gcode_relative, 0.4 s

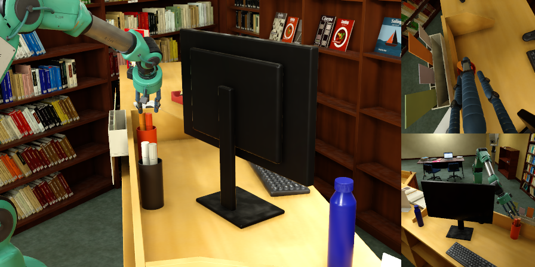R 818 159 242, 46 46 -76, 88 -34 33, 50. Camera -573 -1125 723, 76 57 -30, 59 -80 -3

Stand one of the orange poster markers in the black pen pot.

G91 G1 X13.3 Y11.9 Z-27.1 A0.0 B0.1 C0.1 S22.1
